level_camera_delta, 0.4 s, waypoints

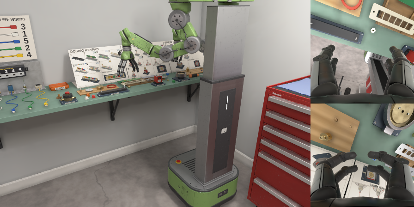R 180 444 2051, 0 100 -1, -56 -1 -83, 23, tips 18 -19 131, 18 20 131, -18 19 131, -18 -19 131. L -194 420 1625, 0 100 0, 67 0 74, 126, tips 18 74 147, 18 -74 147, -18 -74 147, -18 74 147. Base. Camera 1407, 0 38 93, 100 1 0

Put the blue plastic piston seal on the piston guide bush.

R606516579501501499501t500500500i500500500m500500500r500500500 L500500500500500500500 B500500500
